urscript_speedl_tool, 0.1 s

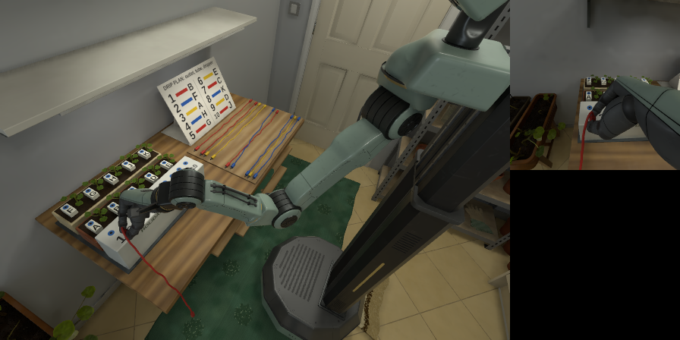R -291 610 340, -37 86 -35, -67 1 74, 2, tips 18 40 149, 22 68 151, 8 54 77, -13 51 68. Base. Camera 1613, 6 72 69, 100 -9 0

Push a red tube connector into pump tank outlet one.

speedl(in_tool([0.050, 0.142, 0.038, 0.05, 0.05, 0.08]), a=5)
rq_move(255)
set_thumb([-0.011, 0.010, -0.003])
set_index([0.007, -0.010, -0.005])
set_middle([0.000, 0.000, 0.000])
set_ring([0.000, 0.000, 0.000])
set_base([0.000, 0.000, 0.00])
